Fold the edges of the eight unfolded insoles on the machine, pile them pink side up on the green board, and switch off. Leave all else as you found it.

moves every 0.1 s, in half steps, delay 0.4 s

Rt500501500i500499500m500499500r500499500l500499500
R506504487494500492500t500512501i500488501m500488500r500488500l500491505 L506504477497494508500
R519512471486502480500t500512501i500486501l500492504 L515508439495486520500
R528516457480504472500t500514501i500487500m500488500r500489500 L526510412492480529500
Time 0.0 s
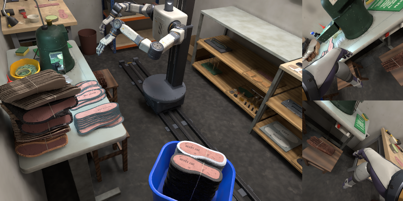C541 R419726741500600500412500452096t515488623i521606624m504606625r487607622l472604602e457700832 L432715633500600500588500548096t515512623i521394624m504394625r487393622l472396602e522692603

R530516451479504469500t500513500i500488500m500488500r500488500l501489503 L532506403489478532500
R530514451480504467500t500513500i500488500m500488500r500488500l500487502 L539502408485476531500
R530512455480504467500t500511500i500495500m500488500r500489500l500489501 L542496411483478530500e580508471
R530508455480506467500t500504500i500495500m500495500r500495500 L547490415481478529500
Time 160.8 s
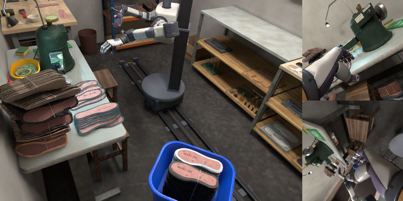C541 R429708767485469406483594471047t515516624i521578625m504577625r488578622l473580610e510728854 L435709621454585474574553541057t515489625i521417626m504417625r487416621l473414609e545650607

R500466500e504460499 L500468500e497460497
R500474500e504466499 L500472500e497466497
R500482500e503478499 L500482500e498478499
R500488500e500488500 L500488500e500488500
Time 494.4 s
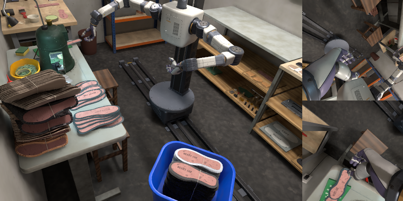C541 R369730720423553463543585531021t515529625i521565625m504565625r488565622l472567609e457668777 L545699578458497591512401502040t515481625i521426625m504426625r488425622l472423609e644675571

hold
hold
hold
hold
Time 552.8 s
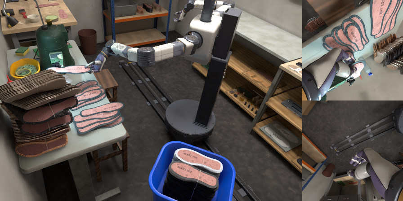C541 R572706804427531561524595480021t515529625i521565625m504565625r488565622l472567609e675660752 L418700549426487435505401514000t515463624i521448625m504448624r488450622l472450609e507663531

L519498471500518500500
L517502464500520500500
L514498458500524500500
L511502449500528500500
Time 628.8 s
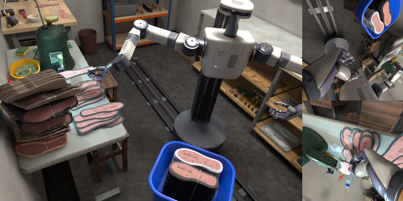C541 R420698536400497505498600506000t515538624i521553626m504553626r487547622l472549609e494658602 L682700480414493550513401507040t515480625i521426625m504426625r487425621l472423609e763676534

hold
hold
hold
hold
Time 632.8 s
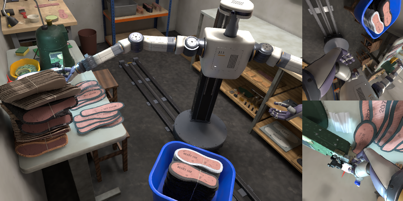C541 R375699534401486492486599501000t515538625i522552625m504552625r487547622l472549609e490667582 L682700480414492550513401507040t515480625i521426625m504426625r487425621l472423609e763676534

R515500501
R518500504
R519502507500502500500
R518500508500504500500t502514495i499494498m501497499
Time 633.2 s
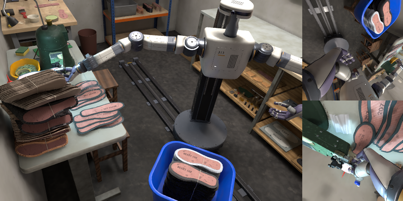C541 R376699535401486493486599501000t515537625i522552625m504552625r487547622l472549609e490667583 L682700480414493550513401507040t515480625i521426625m504426625r487425621l472423609e763676534

R513500505500514500500
R511500500500524500500
R506502496500532500500
R506502496500534500500
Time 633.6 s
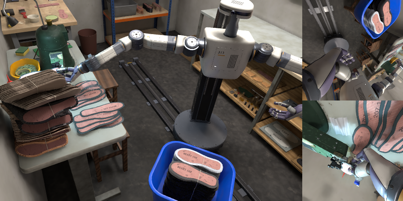C541 R380699535401486496486599501000t515537625i522552625m504552624r487547622l472549609e490665586 L682700481414493550513401507040t515480625i521426625m504426625r487425621l472423609e763676534

R508502494500532500500
R512500496499528502500
R518502498499520502500
R521500501
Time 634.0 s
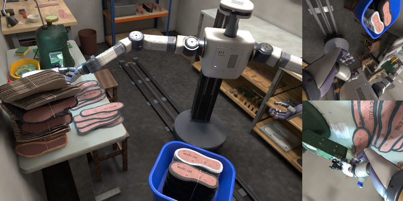C541 R382699536402486512487599504000t515538625i522552626m504553625r487547622l472549609e490669579 L682700480414493550513401507040t515480625i521426625m504426625r487425621l472423609e763676534

R524500504500498500500
R524498510500490500500
R518500508
R509500505500496500500
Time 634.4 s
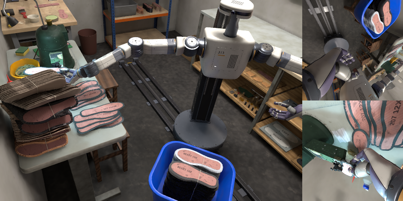C541 R384699536405486528487599506000t515538625i522552626m504552625r487547622l472549609e490671573 L682700480414493550513401507040t515480625i521426625m504426625r487425621l472423609e763676534

hold
hold
hold
hold
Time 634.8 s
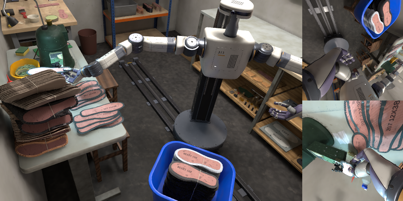C541 R389699538404486524487599505000t515538624i522552626m504553625r487547622l472549609e490668580 L682699481414493550513401507040t515480625i521426625m504426625r487425621l472423609e763676534

R508500507500494500500
R519502513500488500500
R525500519500484500500e503474558
R528502518500486500500e507476553
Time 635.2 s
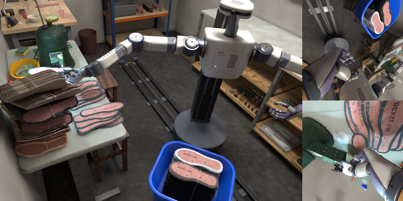C541 R389699538404486524487599505000t515538624i522552626m504553625r487547622l472549609e490668581 L682700481414492550513401507040t515480625i521426625m504426625r487425621l472423609e763676534

R527500520500484500500e511474559
R527502520500482500500e512474557
R526498524500480500500
R526502524500480500500
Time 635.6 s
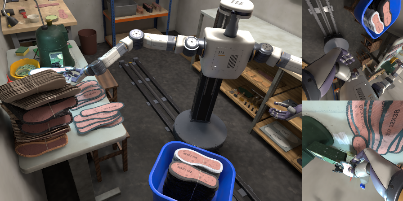C541 R392700539403486518486599504000t515538624i522552626m504553625r487547622l472549609e490664587 L682700481414493550513401507040t515480625i521426625m504426625r487425621l472423609e763676534

R522500522500482500500
R523502519501486498500
R523500514500490500500
R526502511500494500500
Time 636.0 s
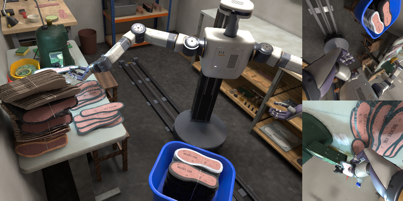C541 R397699543401485504486599502000t515538624i522552626m504553625r487547622l472549609e494658602 L682700481414493550513401507040t515480625i521426625m504426625r487425621l472423609e763676534

R523500508500496500500
R523502506
R519500500500502500500
R521500495500506500500
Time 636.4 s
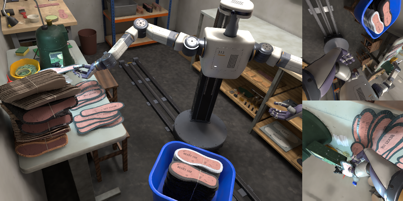C541 R402699547401486495485599501000t515537625i522552626m504552625r487547622l472549609e496654609 L682700480414493550513401507040t515480625i521426625m504426625r487425621l472423609e763676534

R519498494500510500500
R522500491500510500500
R519500488500512500500
R519502483500514500500
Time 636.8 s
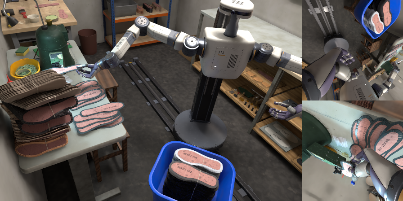C541 R406700548401486494486599501000t515538624i522552626m504553625r487547622l472549609e497653611 L682700481414493550513401507040t515480625i521426625m504426625r487425621l472423609e763676534

R517502483500518500500
R517500481499518502500
R517500481500518500500
R517500483500516500500
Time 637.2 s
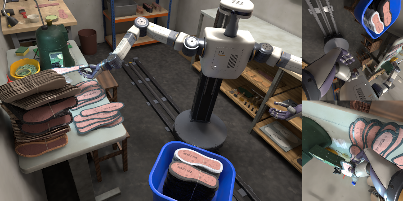C541 R410700546401486501486599502000t515538624i522552626m504553625r487547622l472549609e497654609 L682700481414493550513401507040t515480625i521426625m504426625r487425621l472423609e763676534

R515502482500516500500
R515500482499516502500
R515500480500516500500
R515498482500516500500
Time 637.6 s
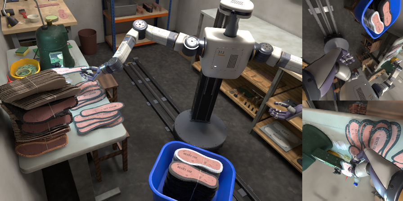C541 R413700543402486514487599503000t515538624i522552626m504553625r487547622l472549609e494657601 L682700480414493550513401507040t515480625i521426625m504426625r487425621l472423609e763676534

R515502482500514500500
R514500484500514500500
R515502488500510500500
R515500495500506500500
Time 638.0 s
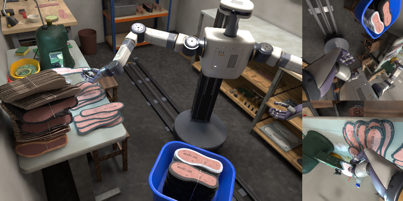C541 R416700540404486523487599505000t515538624i522552626m504553625r487547622l472549609e492660597 L682700480414493550513401507040t515480625i521426625m504426625r487425621l472423609e763676534

R515502499
R515500505
R518500508500498500500
R517498512
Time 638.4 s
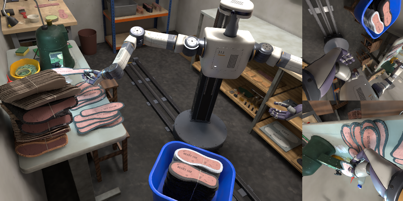C541 R418700537406486532487599506000t515538624i522552626m504553625r487547622l472549609e491662591 L682700480414493550513401507040t515480625i521426625m504426625r487425621l472423609e763676534

R518500510500498500500
R514500509
R513502505t503513495m500495497
R511500504
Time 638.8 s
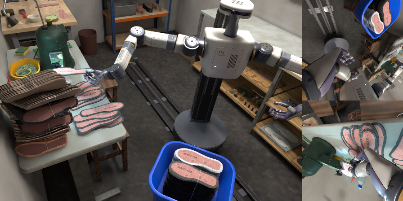C541 R421700538406486532488599506000t515538624i522552626m504553625r487547622l472549609e491662592 L682700480414493550513401507040t515480625i521426625m504426625r487425621l472423609e763676534

R514500503
R512498502
R515500501
R514500503
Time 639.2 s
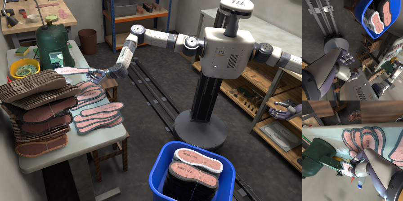C541 R424700540406487531488599506000t515538624i522552626m504553625r487547622l472549609e492661595 L682700480414493550513401507040t515480625i521426625m504426625r487425621l472423609e763676534

R514500503502502501500
R512500502502504501500
R507500498499504502500
R503500499t502513496i499493497m500497499
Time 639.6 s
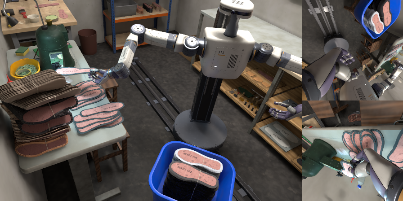C541 R427700540406486531488599506000t516538624i522552626m504552624r487547622l472549609e492660596 L682700481414493550513401507040t515480625i521426625m504426625r487425621l472423609e763676534

hold
hold
hold
hold
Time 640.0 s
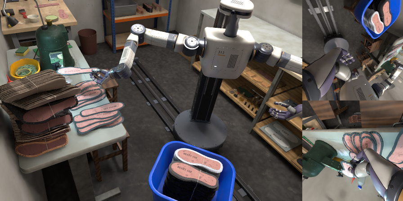C541 R429700541407486533487599506000t516538624i522552626m504552624r487547622l472549609e492660595 L682700480414493550513401507040t515480625i521426625m504426625r487425621l472423609e763676534

R516498491
R532496481
R549492475501500498500
R558488478
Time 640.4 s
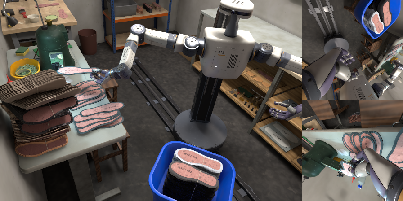C541 R429700541407486533487599506000t516538624i522552625m504553625r487547622l472549609e492660595 L682700480414493550513401507040t515480625i521426625m504426625r487425621l472423609e763676534

R565482483500498500500
R567480485500494500500
R554484479501482498500
R536492470501470496500e503500516
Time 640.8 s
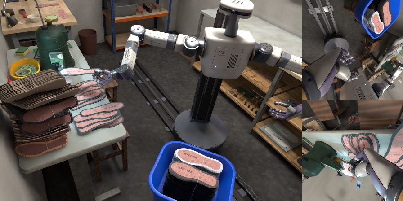C541 R435699538407486533488599506000t516538624i522552625m504553625r487547622l472549609e492661594 L682700480414493550513401507040t515480625i521426625m504426625r487425621l472423609e763676534

R519502462503456497500
R513506456503446497500
R516510453506442496500
R525508452506442496500
